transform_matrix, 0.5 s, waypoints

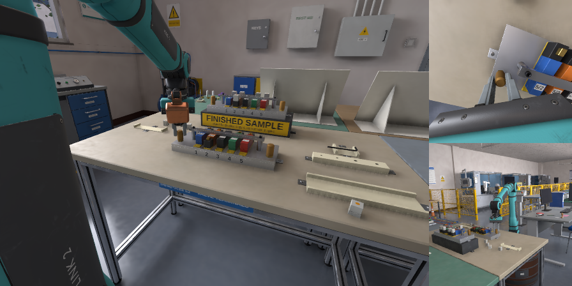R 590 178 865, 0 0 -100, 52 -85 0, 23. Base. Camera 24 -192 1107, 85 35 -39, 38 -92 1
matrix: 0.854 0.519 0.003 0.590 0.519 -0.854 0.001 0.178 0.002 0.001 -1.000 0.865; gripper: 0.023
base: 0.000 0.000 0.000

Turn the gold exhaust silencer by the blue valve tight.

matrix: 0.746 0.666 0.001 0.591 0.666 -0.746 0.000 0.178 0.001 0.001 -1.000 0.865; gripper: 0.030
